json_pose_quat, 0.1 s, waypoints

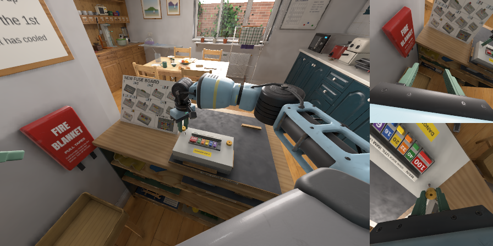R 588 -172 119, 0 1 -100, -37 93 1, 24. L 453 307 300, 61 -28 -74, -42 -91 0, 62. Base. Head -20 40. Camera 156 -28 533, 72 -26 -64, -33 -94 0
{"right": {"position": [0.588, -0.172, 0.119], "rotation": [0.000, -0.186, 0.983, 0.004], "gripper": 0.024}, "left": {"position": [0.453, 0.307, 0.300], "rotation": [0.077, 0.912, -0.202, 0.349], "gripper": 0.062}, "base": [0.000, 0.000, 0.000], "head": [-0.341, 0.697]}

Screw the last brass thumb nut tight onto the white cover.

{"right": {"position": [0.588, -0.173, 0.119], "rotation": [0.002, -0.182, 0.983, 0.003], "gripper": 0.000}, "left": {"position": [0.453, 0.307, 0.301]}, "head": [-0.338, 0.697]}
